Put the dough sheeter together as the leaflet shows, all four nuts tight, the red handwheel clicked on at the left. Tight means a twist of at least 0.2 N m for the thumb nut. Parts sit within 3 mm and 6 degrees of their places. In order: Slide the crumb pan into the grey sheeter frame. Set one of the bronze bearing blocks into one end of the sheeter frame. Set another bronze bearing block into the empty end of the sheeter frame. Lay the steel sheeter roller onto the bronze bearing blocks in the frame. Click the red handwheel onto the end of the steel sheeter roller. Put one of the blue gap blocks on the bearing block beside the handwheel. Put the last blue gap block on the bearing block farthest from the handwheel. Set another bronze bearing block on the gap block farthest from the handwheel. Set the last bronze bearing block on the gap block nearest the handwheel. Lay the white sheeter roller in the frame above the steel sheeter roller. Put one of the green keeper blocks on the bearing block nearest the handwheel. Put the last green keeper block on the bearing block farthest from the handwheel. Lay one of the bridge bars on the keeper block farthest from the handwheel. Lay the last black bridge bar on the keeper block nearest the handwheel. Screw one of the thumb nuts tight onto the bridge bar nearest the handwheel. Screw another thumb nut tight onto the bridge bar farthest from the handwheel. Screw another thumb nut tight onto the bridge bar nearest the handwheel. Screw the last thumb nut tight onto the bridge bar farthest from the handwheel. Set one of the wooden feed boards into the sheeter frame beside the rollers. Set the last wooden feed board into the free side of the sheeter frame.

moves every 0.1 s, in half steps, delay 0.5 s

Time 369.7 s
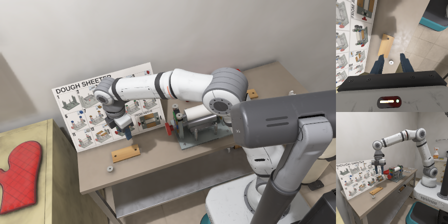C549 R436697391500600501569500427042e522616360

R458554472500464500500
R462560475500466500500
R470562479500472502500
R481554488500484502500
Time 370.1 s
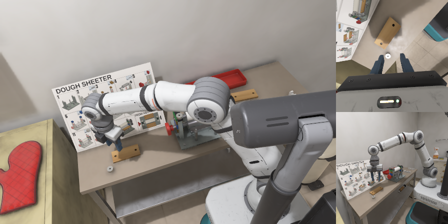C549 R425706383500600500587500450042e512621359

R492540495
R498520498
hold
hold
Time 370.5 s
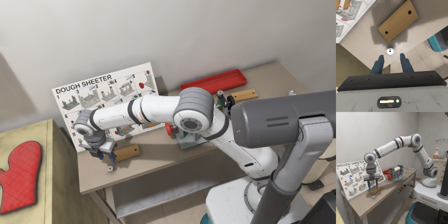C549 R416719377500600500597500474042e503628358

hold
R502518502
R502534502
R502540502500502498500
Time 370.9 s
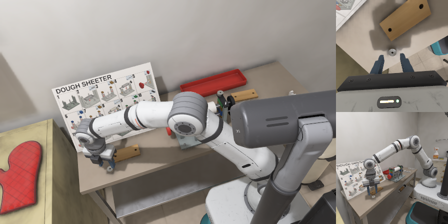C549 R414726376500600500598500479042e499632358

R500536502
R500530500
R502526500
R502514500
R500504500
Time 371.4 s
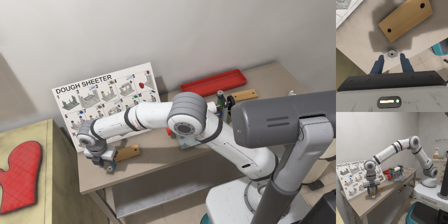C549 R415730376500600500598500479042e498633359

R500500500500500500460
R500500500500500500460
R500500500500500502460
R500500500500500502460
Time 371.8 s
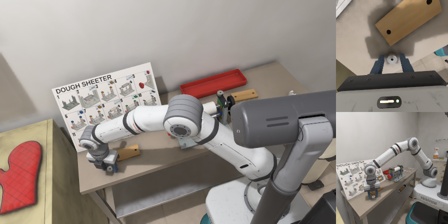C549 R415737377500600500598500478042e495635359

R498500500500500500500
hold
hold
hold
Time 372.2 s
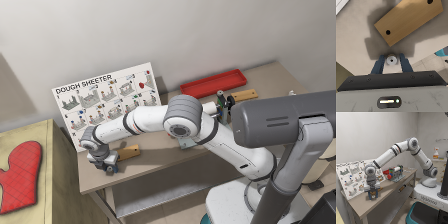C549 R415737377500600500598500478035e495635359

R504476502
R510450505500498500500
R529430510500490500500
R549424518500482500500
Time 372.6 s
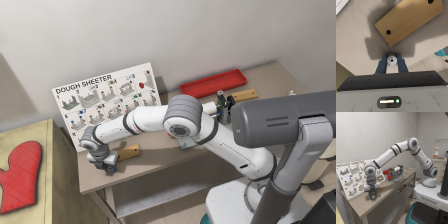C549 R415737377500600500598500478025e495635359

R562428525500472500500
R568438528500466500500
R572448528500462498500
R576450530500462498500
R578454531500462498500
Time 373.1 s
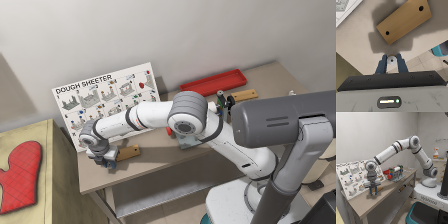C549 R417728378500600500598500481025e500630359

R580456531500462498500
R580458531500462498500
R580460533500464500500
R580464533500464500500
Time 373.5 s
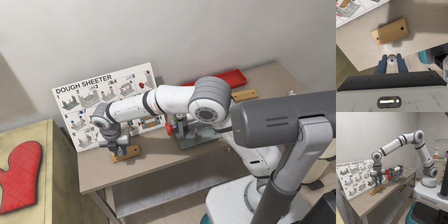C549 R434713384499600500600501509025e518617359

R582464533500462498500
R582466533500462498500
R584468533502462498500
R584470533502462498500
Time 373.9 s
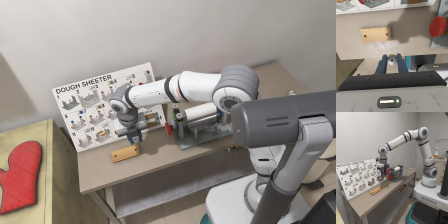C549 R449705390500600500594501534025e530612358

R584472533500462498500
R585474535500462498500
R585476535500462500500
R586478533500464500500
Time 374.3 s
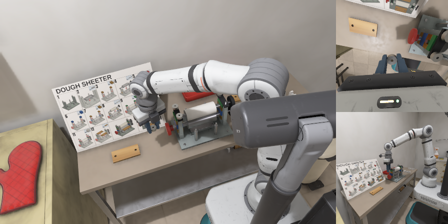C549 R467697397499600499581501559025e544607356

R585480535500464498500
R587482535502462498500
R587484535502462498500
R587488535500462498500
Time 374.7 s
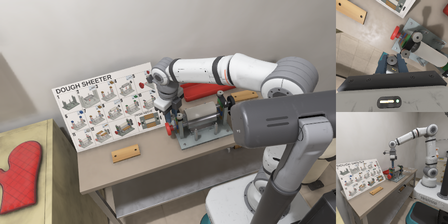C549 R488690406499600499558501582025e559604350

R587494537500462498500
R587500537500462498500
R587508535500464498500
R579526535502472498500
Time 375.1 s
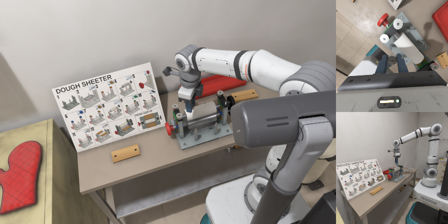C549 R504686412499600499536501593025e565604346

R570544530502482498500
R543548518
R517540507500498498500
R502522502
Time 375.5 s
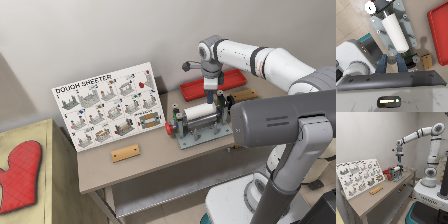C549 R525685420499600499504501600025e568604341

R500508502
hold
hold
hold
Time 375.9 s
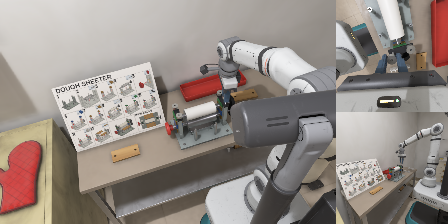C549 R537693425500600499493501600025e567604343

R498502500
R496506502
R496510502
R498510500
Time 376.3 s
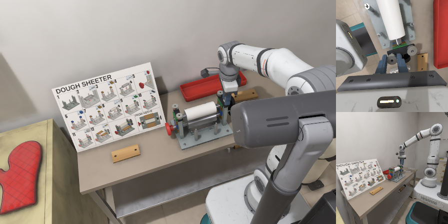C549 R537696426500600499492501600025e566604344

R500508500
R498512500
R498510500
R498510500
R498512500
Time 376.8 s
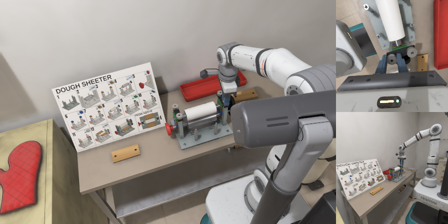C549 R537697426500600499492501600025e566604345

R498500500
hold
hold
hold
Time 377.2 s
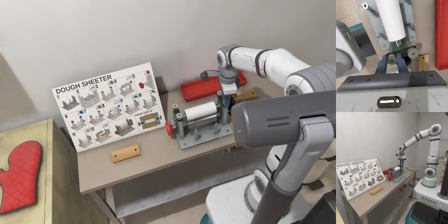C549 R537699426500600499492501600025e566604346

hold
hold
R498500500500544502500
R498500500500590502500
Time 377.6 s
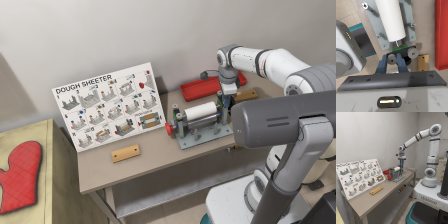C549 R537699426501600499493501600025e566604345

R498500500500606500500
R498500500500606500500
R498500500500608500500
R498500498500608500500
R498500498500608500500
R496500498500608500500
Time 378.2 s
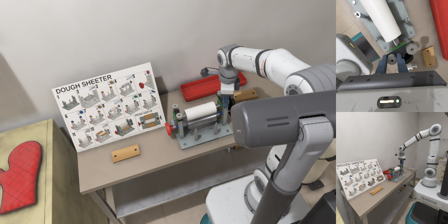C549 R537699426500600499525501597025e566604346

R496500498500608500500
R496500498500608500500
R496500498500608500500
R494500498500608500500
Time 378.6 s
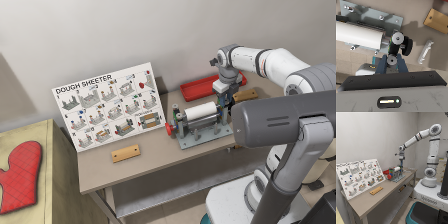C549 R537699426500600499587500550025e566604346

R494500498500608500500
R494500498500606500500
R494498500500606502500
R494498500500608502500
